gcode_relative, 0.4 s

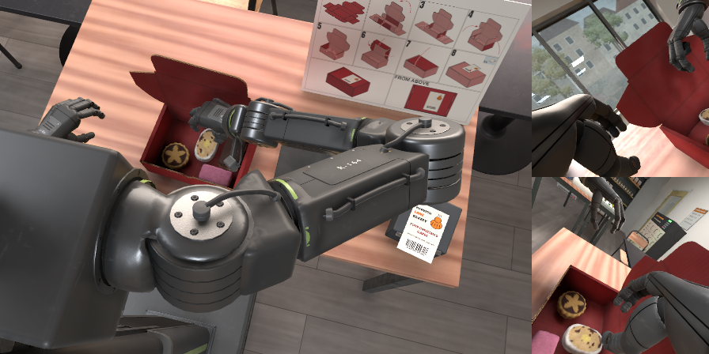R 352 -84 956, 1 18 -98, 36 92 17, 34, tips 13 17 104, 20 65 105, 5 64 105, -8 34 55, -18 33 50. L 311 146 975, 45 -25 -86, -81 30 -51, 34, tips 13 -15 104, 17 -62 106, 3 -62 105, -10 -63 102, -23 -64 92. Base. Camera 25 -288 1812, 29 7 -95, 22 -98 -1

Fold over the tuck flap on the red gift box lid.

T1 G91 G1 X-8.2 Y-29.8 Z37.7 A14.5 B8.0 C-17.8 S11.5
T1 M100 (thumb) -0.9 4.8 -0.2
T1 M100 (index) -0.2 -4.1 -0.1
T1 M100 (middle) 0.0 -4.2 -0.4
T1 M100 (ring) 0.1 1.3 -0.2
T1 M100 (little) -0.3 0.0 0.9
T2 G91 G1 X-18.6 Y-81.8 Z-39.0 A-1.1 B19.7 C1.2 S24.4
T2 M100 (thumb) 0.1 -0.6 0.0
T2 M100 (index) 1.0 -0.3 0.0
T2 M100 (middle) 0.0 1.1 0.0
T2 M100 (ring) 0.0 1.0 0.0
